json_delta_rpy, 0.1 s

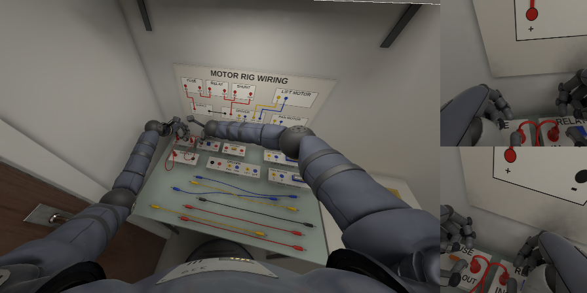R 663 75 77, 3 42 -91, 96 -28 -10, 8, tips 18 30 106, 18 63 108, 6 43 74, -10 40 66, -22 39 60. L 684 146 75, -3 -52 -85, -100 0 3, 9, tips 17 -30 107, 18 -64 108, 7 -44 74, -10 -40 66, -21 -39 60. Base. Camera 125 -2 676, 62 -3 -78, -4 -100 0

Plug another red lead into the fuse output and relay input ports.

{"right": {"position": {"x": -3.3, "y": -11.5, "z": 8.7}, "rotation": {"roll": -2.4, "pitch": 0.6, "yaw": 0.0}, "grip": 0.10}, "left": {"position": {"x": -0.7, "y": 3.3, "z": 5.3}, "rotation": {"roll": 1.8, "pitch": 0.0, "yaw": 0.0}, "grip": 0.10}}
